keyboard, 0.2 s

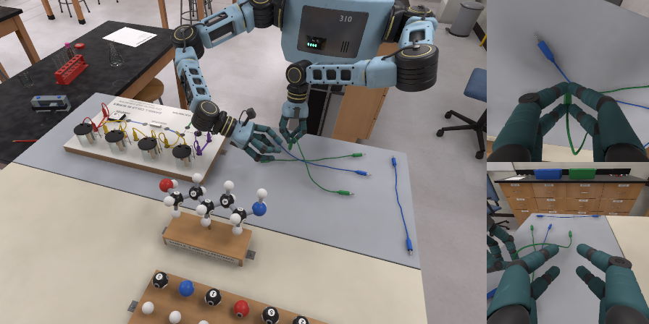R 100 596 658, 90 39 -17, -19 0 -98, 24, tips 19 -20 131, 19 20 131, -19 20 131, -19 -20 131. L 173 663 794, -2 98 -19, 100 2 -3, 0, tips 19 6 130, 19 -5 131, -19 -8 131, -19 8 131. Base. Camera 1585, 1 70 71, 100 -2 0

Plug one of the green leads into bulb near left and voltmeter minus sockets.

R> d55 f7 s14 q2 l1 L> d11 w1 k2 e4
